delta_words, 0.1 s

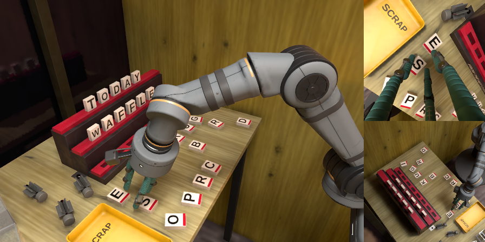R -113 529 464, -31 94 15, -85 -35 40, 49. Base. Camera 571, 0 55 83, 100 0 0

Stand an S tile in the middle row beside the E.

R down 14 away 1 tipaway 0 open 5 B500500500
